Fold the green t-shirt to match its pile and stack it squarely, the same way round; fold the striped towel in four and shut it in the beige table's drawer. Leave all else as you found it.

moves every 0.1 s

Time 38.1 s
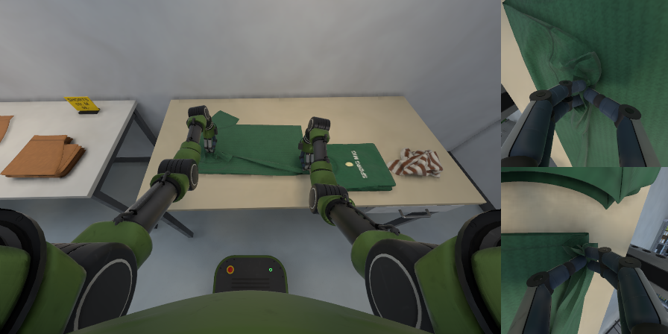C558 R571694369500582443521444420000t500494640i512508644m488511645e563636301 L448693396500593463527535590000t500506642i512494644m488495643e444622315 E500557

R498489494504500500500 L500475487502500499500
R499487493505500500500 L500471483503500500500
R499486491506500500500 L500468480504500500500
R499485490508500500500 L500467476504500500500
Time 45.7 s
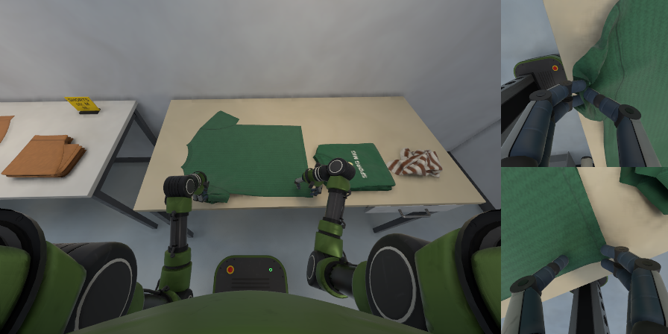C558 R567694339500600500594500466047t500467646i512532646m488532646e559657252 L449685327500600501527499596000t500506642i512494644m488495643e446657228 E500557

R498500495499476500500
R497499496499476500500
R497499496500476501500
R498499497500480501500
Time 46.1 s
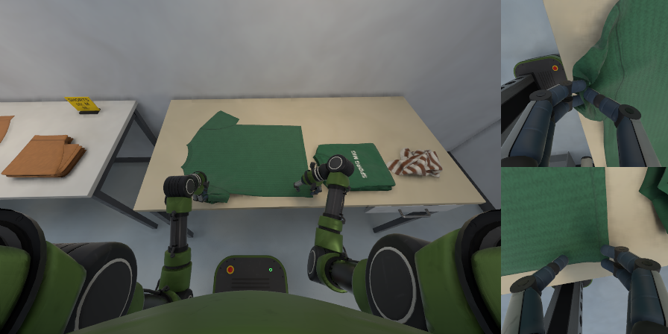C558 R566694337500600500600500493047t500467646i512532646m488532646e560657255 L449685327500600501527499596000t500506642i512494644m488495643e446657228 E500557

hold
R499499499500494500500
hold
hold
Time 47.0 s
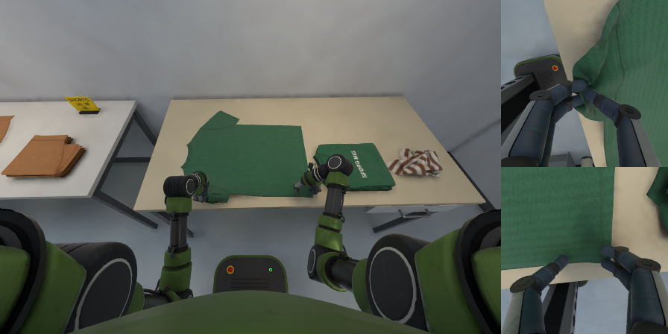C558 R566696337500600500600500497047t500467646i512532646m488532646e560657256 L449685327500600500527499596000t500506642i512494644m488495643e446657228 E500557

R498506500500507500500
R498506500500507500500
hold
R499502499
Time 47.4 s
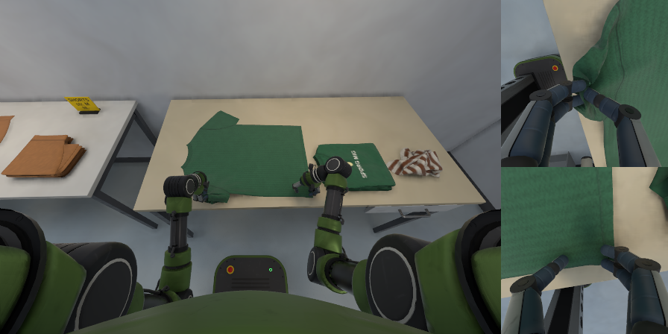C558 R566698338500600499599500489047t500467646i512532646m488532646e559657254 L449685327500600501527499596000t500506642i512494644m488495643e446657228 E500557

hold
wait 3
R500500500
R500501500
R500502500
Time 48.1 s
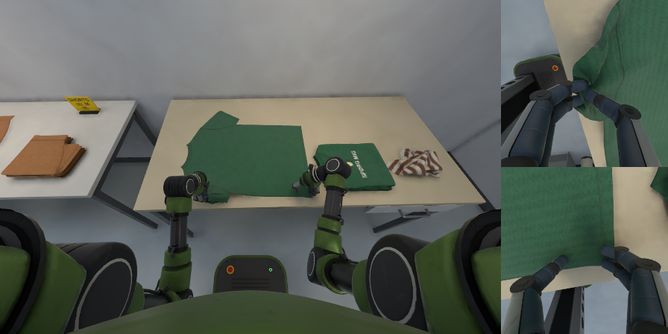C558 R565698338500600499599500489047t500467646i512532646m488532646e559657254 L449685327500600501527499596000t500506642i512494644m488495643e446657228 E500557

R500503499
R500503499
R500503499
R499503499t500504499i500498500m500497500
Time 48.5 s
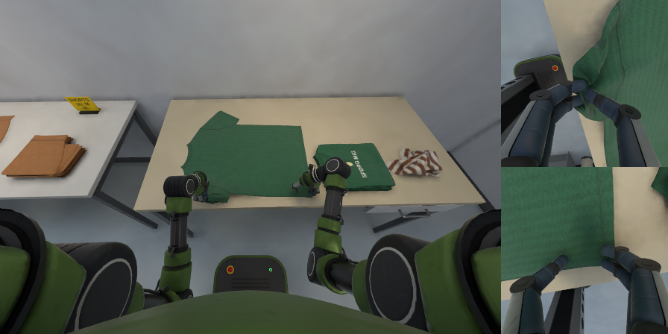C558 R566698338500600500599500489047t500467646i512532646m488532646e559657254 L449685327500600501527499596000t500506642i512494644m488495643e446657229 E500557

R498503499t500513497i500491499m500490499
R497502499t500523493i500483496m500483496
R496502499t500530488i500475493m500476493
R496501499t500525489i500478493m500478493
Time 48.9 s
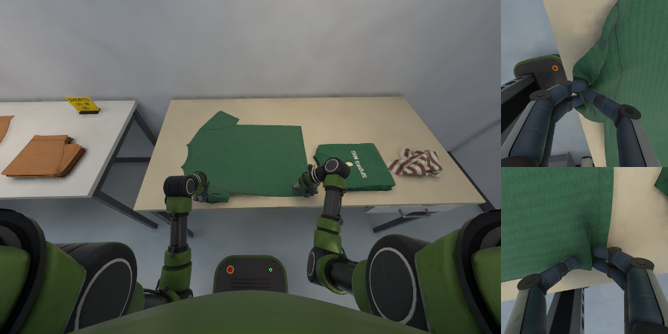C558 R565699338500600499599500489011t500488639i512517643m488517643e559657254 L449685327500600500527499596000t500506642i512494644m488495643e446657228 E500557

R496500499t500513496i500486497m500486497
R496500499t500502502i500495500m500495500
R496501500t500498504i500499502m500499502
R496502500t500498503
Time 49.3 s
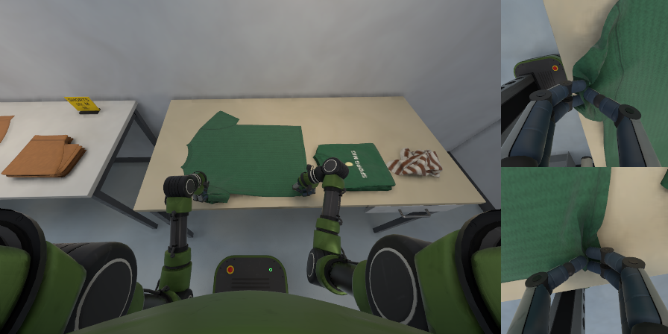C558 R563699338500600500599500489000t500494639i512511643m488510643e559657254 L449685327500600501527499596000t500506642i512494644m488495643e446657228 E500557

R496502500t500496503i500500501m500501501
R495502500t500499502i500499501m500499501
R495502499t500498502i500500501m500500501
R495502499500500500500t500505498i500495499m500495499
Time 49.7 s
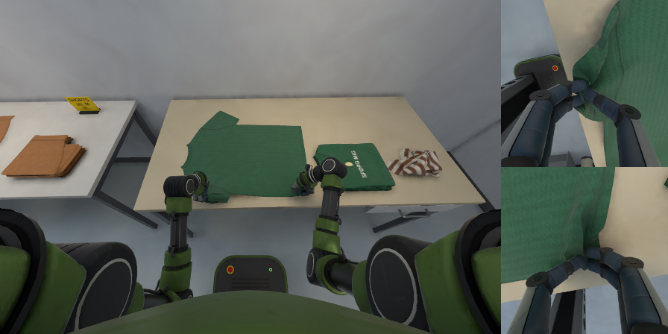C558 R562699338500600500599500489001t500492642i512510644m488510644e559657254 L449685327500600501527499596000t500506642i512494644m488495643e446657229 E500557

R495502499t500512494i500489496m500489496
R496502499t500519489i500484493m500484493
R496502499t500520489i500483493m500484493
R496502500t500520489m500484493
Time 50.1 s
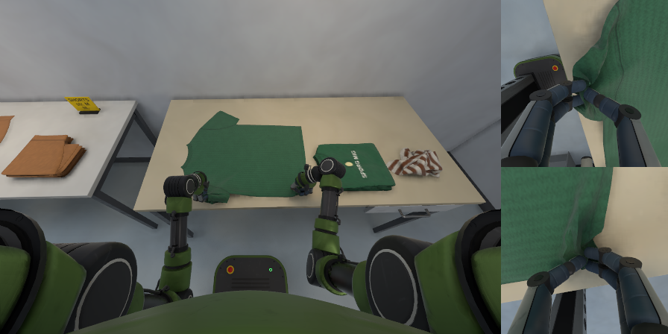C558 R561699338500600500599500489000t500494641i512508643m488508643e559657254 L449685327500600501527499596000t500506642i512494644m488495643e446657228 E500557

R495501500
Rt500520488i500483492m500483492
R497502499
hold
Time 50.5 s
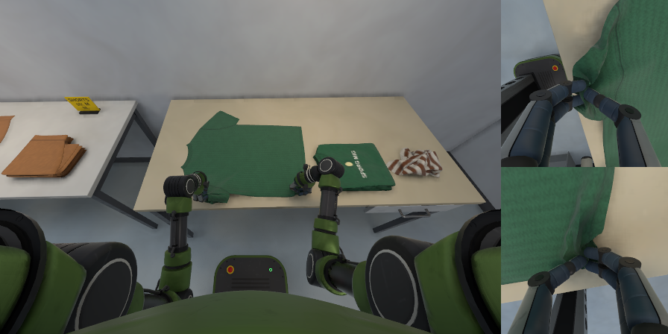C558 R560699339500600500599500488000t500494641i512508643m488508644e558657254 L449685327500600501527499596000t500506642i512494644m488495643e446657228 E500557

hold
hold
R500501499
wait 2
R500495500500501500500 L500495502
R500489500500502500500 L500489505499500501500
R501484501501504500500 L500485508
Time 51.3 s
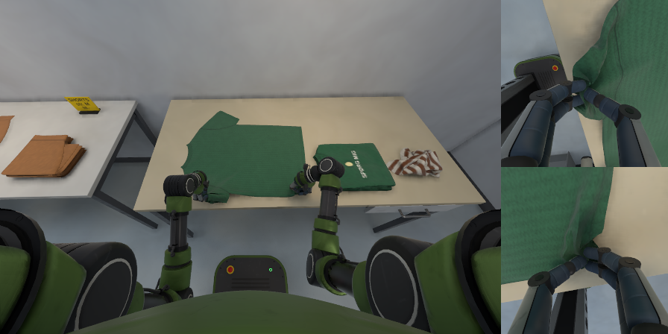C558 R560698339500600500599500488000t500494641i512507643m488507644e558657254 L449684328500600500527500596000t500506642i512494644m488495643e446657230 E500557

R501482502500505500500 L499484509
R501482503500505500500 L499485510
R501482504500505500500 L499485510
R501483506500506500500 L500485512
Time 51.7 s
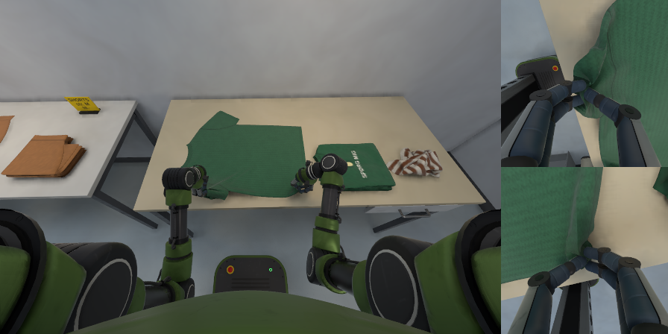C558 R560692340500600500598500482000t500494641i512507643m488507644e559657255 L448679331499600500527501596000t500506642i512494644m488495643e446658236 E500557

R501483508500507500500 L500486512499500500500
R502484510500508500500 L500487514
R502485511500508500500 L500487514498500500500
R502486512500508500500 L500488515498500500500
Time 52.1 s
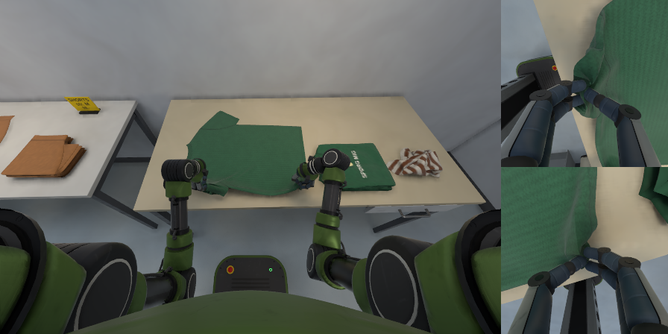C558 R561687343500600500597500474000t500494641i512507643m488507644e559657258 L448674336499600498527502596000t500506642i512494644m488495643e445658243 E500557

R502487511500508500500 L500488514498500500500
R501490508 L499492510
R501494504501503500500 L499495505499500500500
hold
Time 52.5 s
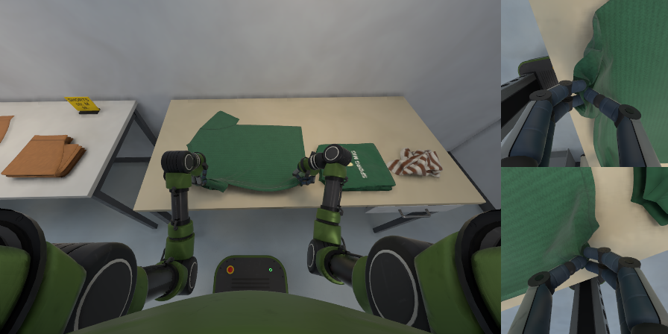C558 R561684346500600500594500467000t500494641i512507643m488507644e560656260 L448671340499600496527504596000t500506642i512494644m488495643e445658249 E500557

R500499499 L500499499
hold
hold
hold
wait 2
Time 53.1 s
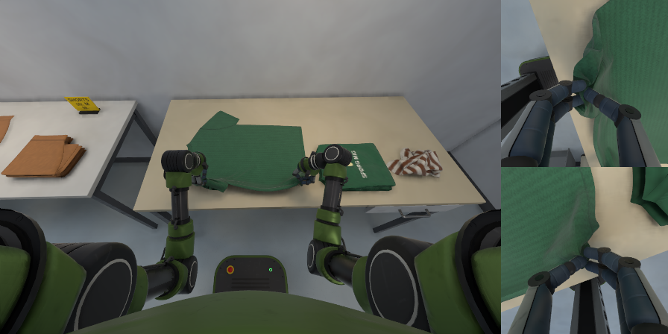C558 R561684346500600500594500467000t500494641i512507643m488507644e560656260 L448671340499600496527504596000t500506642i512494644m488495643e445658250 E500557

L500499500
hold
hold
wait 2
R500496504499502500500 L499496506499500499500
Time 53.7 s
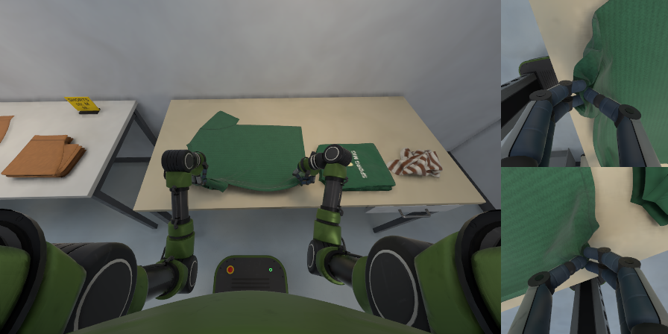C558 R561684346500600500594500467000t500494641i512507643m488507644e560656260 L448671340499600496527504596000t500506642i512494644m488495643e445658250 E500557

R501492509498503500500 L499492514
R502489514496504500500 L499488523497500499500
R502488517496505500500 L499487528496500499500
R502488520495505500500 L499487532495500500500
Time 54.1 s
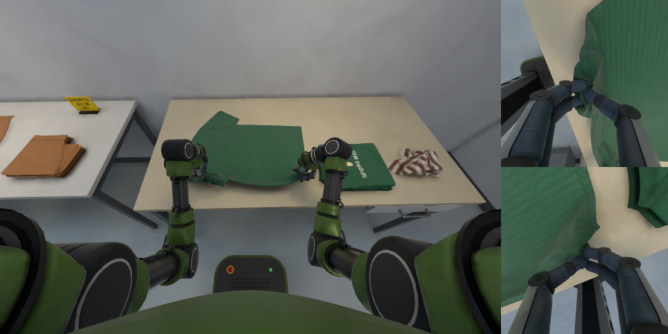C558 R562681351500600496593499462000t500494641i512507643m488507644e561655266 L448668348501600492527507596000t500506642i512494644m488495643e445656259 E500557

R502488521495506500500 L499488535494500500500
R502490523494507499500 L499490539493500500500
R502492524494508499500 L499493542492500500500
R501496525493507499500 L499498546492500500500
